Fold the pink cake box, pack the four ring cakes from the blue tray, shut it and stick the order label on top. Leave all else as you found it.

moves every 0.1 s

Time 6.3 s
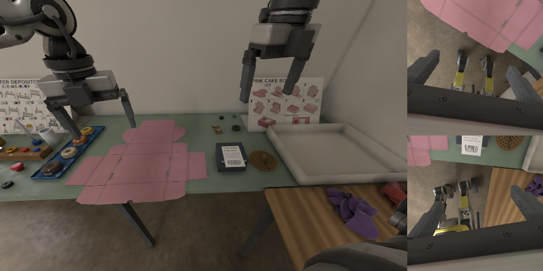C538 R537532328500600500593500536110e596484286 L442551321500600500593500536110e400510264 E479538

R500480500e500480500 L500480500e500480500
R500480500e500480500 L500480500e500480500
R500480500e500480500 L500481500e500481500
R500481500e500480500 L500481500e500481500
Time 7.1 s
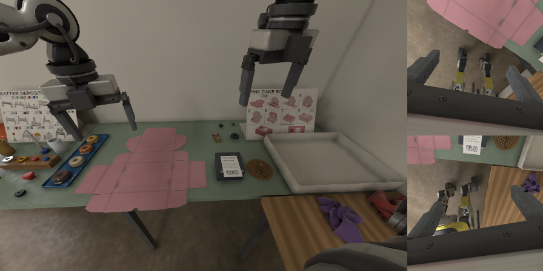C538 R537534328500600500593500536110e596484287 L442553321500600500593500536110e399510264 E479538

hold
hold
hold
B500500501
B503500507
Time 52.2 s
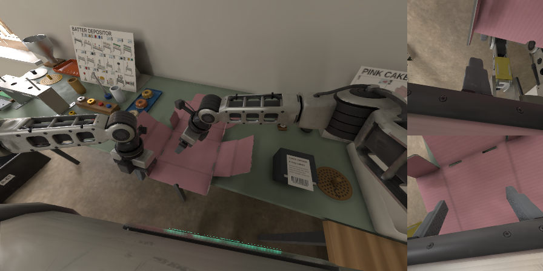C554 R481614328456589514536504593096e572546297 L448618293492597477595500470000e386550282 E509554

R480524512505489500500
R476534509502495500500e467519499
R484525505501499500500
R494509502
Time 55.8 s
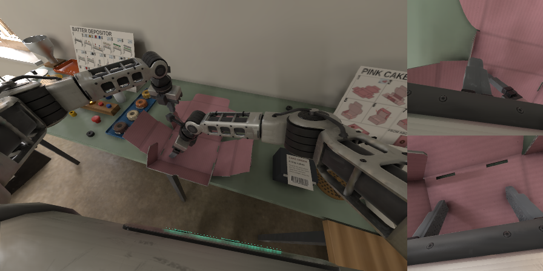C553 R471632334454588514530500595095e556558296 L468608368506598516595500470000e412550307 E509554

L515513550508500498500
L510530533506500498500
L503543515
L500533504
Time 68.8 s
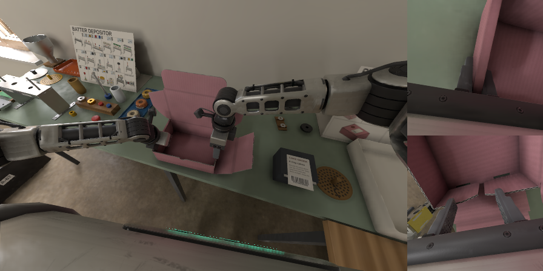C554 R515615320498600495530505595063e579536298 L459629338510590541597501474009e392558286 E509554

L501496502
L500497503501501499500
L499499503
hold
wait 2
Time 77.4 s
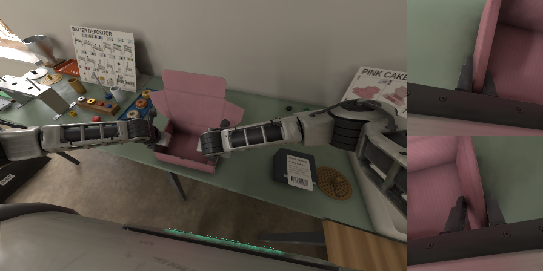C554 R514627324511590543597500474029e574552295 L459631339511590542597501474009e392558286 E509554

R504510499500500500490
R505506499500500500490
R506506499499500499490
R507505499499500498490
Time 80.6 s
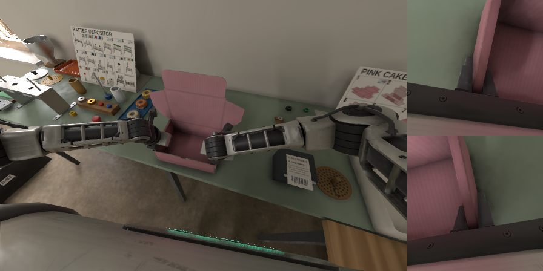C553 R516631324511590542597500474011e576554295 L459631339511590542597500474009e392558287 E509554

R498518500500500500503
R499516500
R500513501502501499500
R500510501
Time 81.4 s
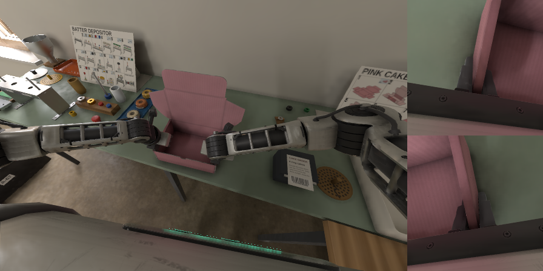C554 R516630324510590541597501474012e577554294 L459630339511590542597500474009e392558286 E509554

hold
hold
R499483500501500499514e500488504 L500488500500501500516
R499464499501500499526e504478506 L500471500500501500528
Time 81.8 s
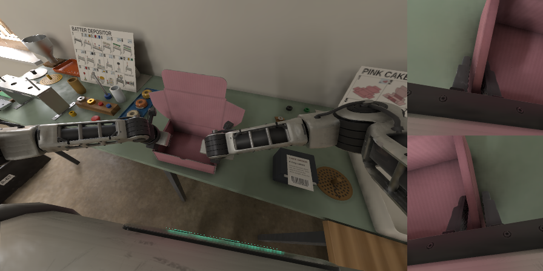C554 R516626323511590543597500475037e577552294 L460627338512590542596500474033e391557285 E509554

R499454495e506475506 L499455497
R498454487500501500512e505476505 L497451489500500500513
R496457478 L495452479
R495464473 L495460472
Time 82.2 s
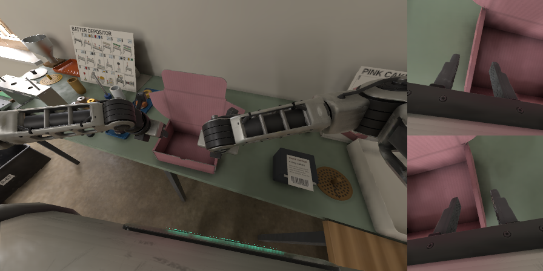C554 R515607317511590543597501474050e579542296 L458607332512590542596500474050e386548283 E509554

R497480481 L497477479
R499493493
L500501500
hold
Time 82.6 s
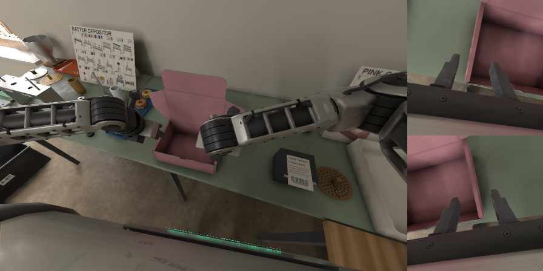C554 R514603313511590543596500474050e578540297 L458603328512590542596500474050e384545281 E509554

hold
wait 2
R500501499 L500500500
hold
hold
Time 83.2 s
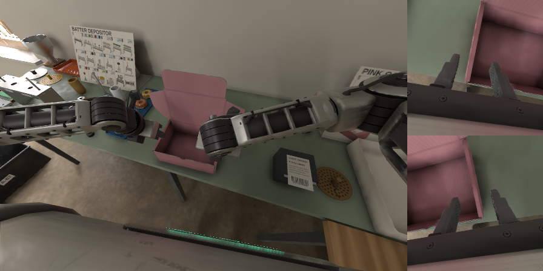C554 R514603313511590543596500474050e578540297 L458603328512590542596500474050e384545281 E509554

hold
B504500501
B517500505
R500501501 B533500510
B542500512
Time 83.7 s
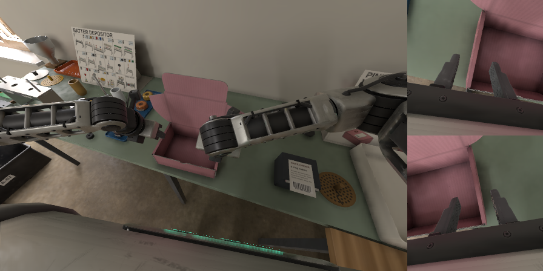C553 R514603313511590543596500474050e578540298 L458603329512590543596500474050e384546282 E509554

B541501512
B529501509
B513500504
hold
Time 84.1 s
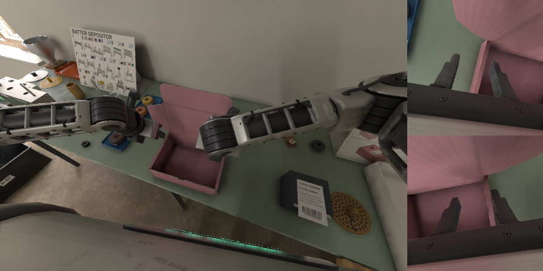C554 R514603313511590542596500474050e579540296 L458603328512590542596500474050e384545280 E509554

hold
hold
hold
hold
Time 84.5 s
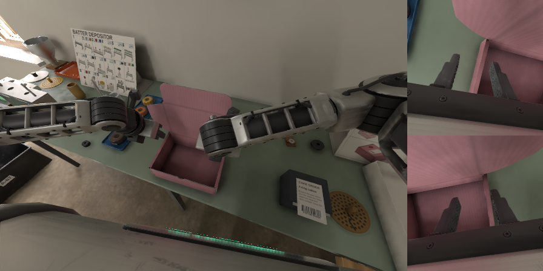C554 R514603313511590542596500474050e578540297 L458603328512590542596500474050e384545281 E509554

R502497499 L497499501500499500505
R514485498 L481498510500495500500
R528473496 L465496519500490500509
R534466495 L457494522500488500500
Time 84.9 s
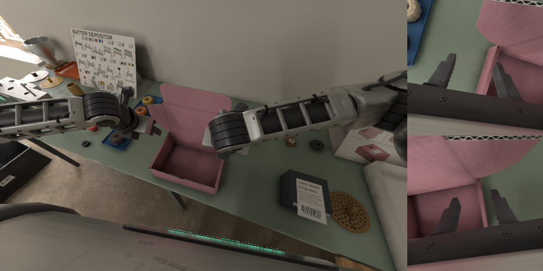C554 R520597312511590543596501474050e585537295 L450602332508590543598500481061e381542278 E509554

R535465495 L457494524500488500505
R535465495e536474481 L459497528500487500500
R535466495 L463500532500486500506
R534466495 L470503538500487500500
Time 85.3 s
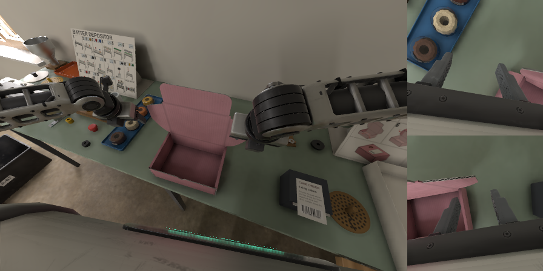C554 R535582310511590543597501474050e601527287 L432601344500590543600500500072e379539274 E509554

R532468495 L478507543500487500505
R520480497 L486510545500487501500
L491511546501488501505
L493513547501488500500e524513531
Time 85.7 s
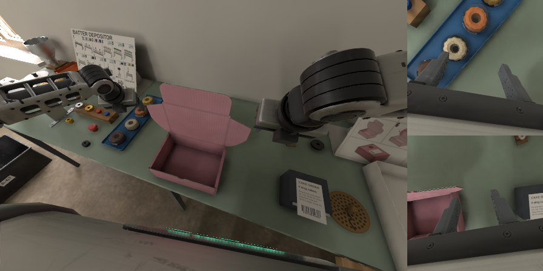C554 R544573308511590543597501474050e609522279 L425604363492590543598500519082e385545284 E509554

L494512544501489500500
L497507527501493501500
L499502509500497501500
hold
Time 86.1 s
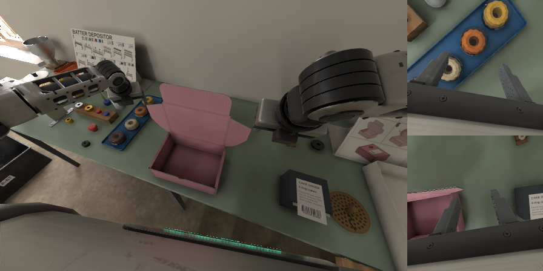C554 R544573308511590543596500474050e609522279 L423608375487590541596500530082e392548292 E509554

L501500500
L500503502
L496514512
L491526523
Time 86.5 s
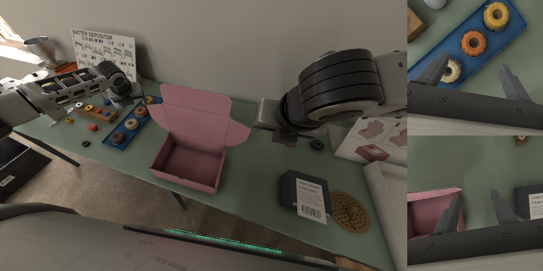C554 R544573308511590543596500474050e609522279 L423610378487590542595500530082e394549293 E509554

L489532527
L490533525
L493533518
L496530511
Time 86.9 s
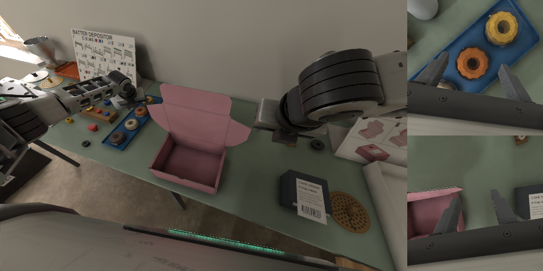C554 R544573308511590543596500474050e609522279 L419624387487590541596500530082e403555299 E509554

L498520505
hold
L500501500
hold
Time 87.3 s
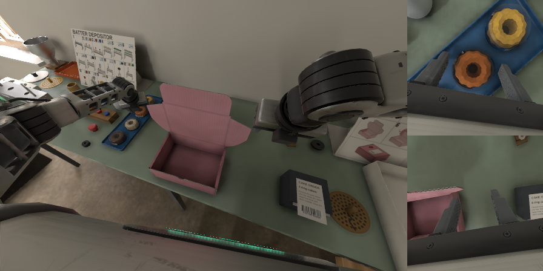C554 R544573308511590543596500474050e609522279 L418629389487590542596500530082e406558300 E509554

hold
L500500500500500500481
hold
hold
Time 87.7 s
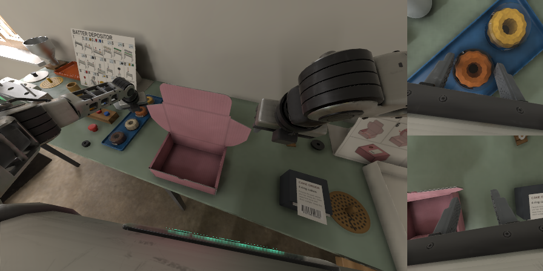C554 R544573308511590543596500474050e609522279 L418629389487590542596500530066e406558300 E509554

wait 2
L499501500500500500495
hold
L500501500
hold
L500497500
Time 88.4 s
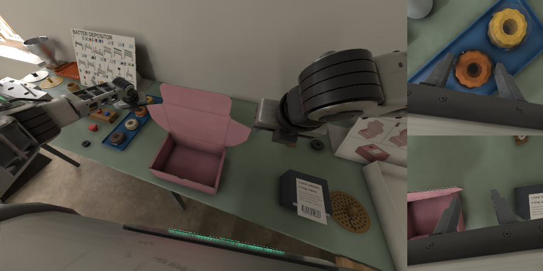C554 R544573308511590543596500474050e609522279 L418629389487590542596500530066e406558300 E509554

L500479500
L500460497
L503457483e474479488
L506467467
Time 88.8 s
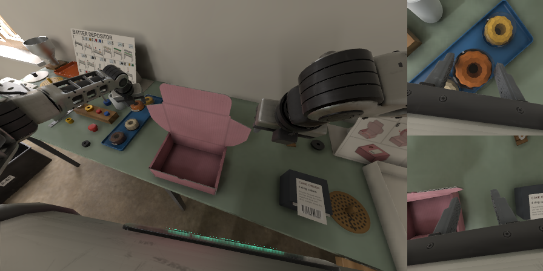C554 R544573308511590543596500474050e609522279 L419614384487590542596500530066e399552297 E509554

L507479455500501500500
L508486448
L509489445
L509490445
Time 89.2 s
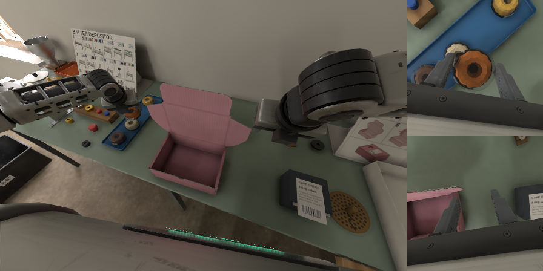C554 R544573308511590542596500474050e609522279 L422608362487589543596500529066e386546285 E509554

L510491445499501499500
L512491447
L520492450
L530494456
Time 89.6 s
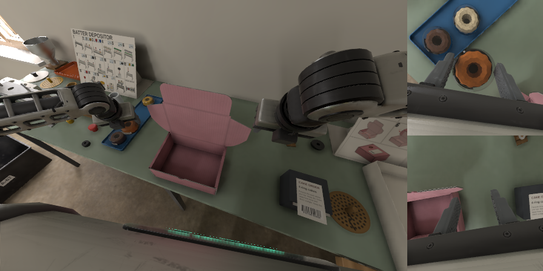C554 R544573308511590543596500474050e609522279 L429604340488590543596500528066e379541275 E509554

L541497466499501500500e508507513
L549500475e518518526
L554500483e527527534
L555502486e534531536
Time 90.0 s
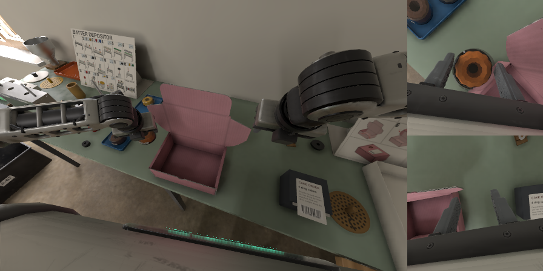C554 R544573308511590543596500474050e609522279 L450604330488590542596500527066e386548283 E509554

L555502487500501500500e540529536
L555502487e545527534
L555501488500501500500e550525531
L551501488e549521525
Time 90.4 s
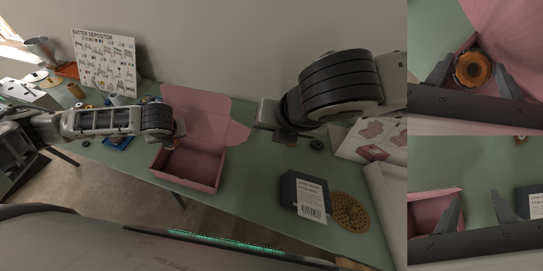C554 R544573308511590543596500474050e609522279 L474604325489590542597500526066e405560298 E509554

L531500492
L511500497
hold
hold
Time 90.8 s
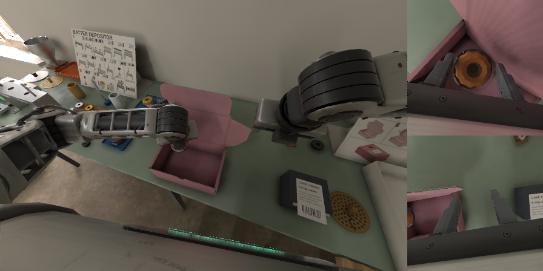C554 R544573308511590543596500474050e609522279 L479604323489590542597500526066e414563302 E509554

L501518502
L502536504
L502543505
L502540505
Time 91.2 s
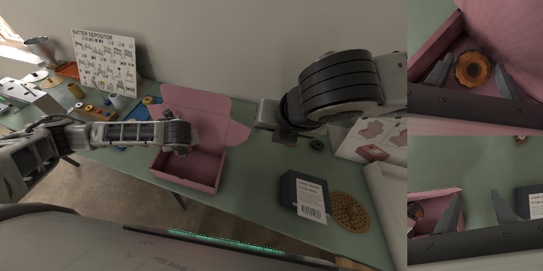C554 R544573308511590543596500474050e609522279 L480619325488590542597500526066e414567299 E509554

L501536504e501509494
L500531503e501506496
L499519502
L500508501500500500512
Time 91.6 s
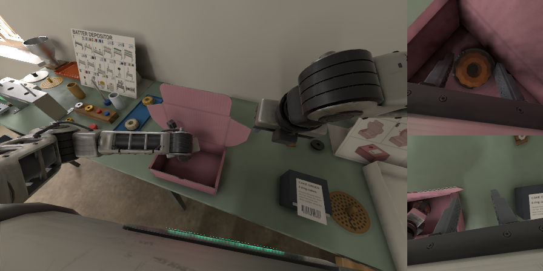C554 R544573308511590543596500474050e609522279 L480630326489590542597500526066e415570297 E509554

L500501500
hold
hold
hold
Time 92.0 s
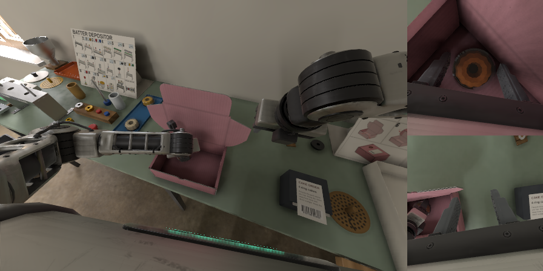C554 R544573308511590543596500474050e609522279 L480630326488590542597500526078e415571297 E509554

hold
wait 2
L499478498
L497456496
L493448496501500500500
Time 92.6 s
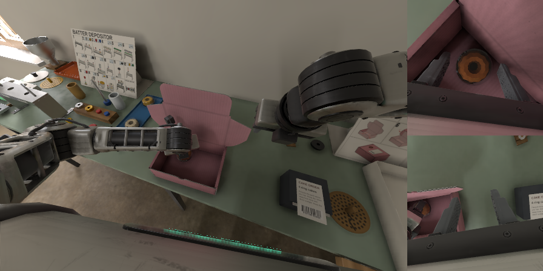C554 R544573308511590543596500474050e609522279 L479620325489590542597500526078e413568298 E509554

L485454498e486480505
L470470503502500501500e472478495
L455487509504500501500e459478481
L448498511505499502500e455478473
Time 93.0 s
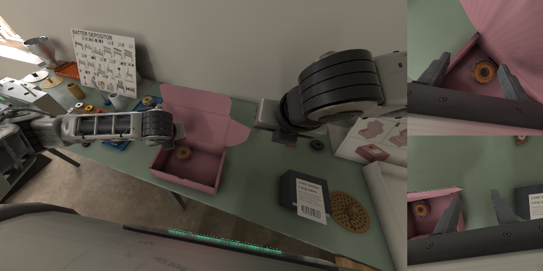C554 R544573308511590543596500474050e609522279 L467607326488588546597500526078e402559295 E509554

L447502511505499502503e457476469
L448503511505499502500
L447503511505499501500
L447502511505500501500
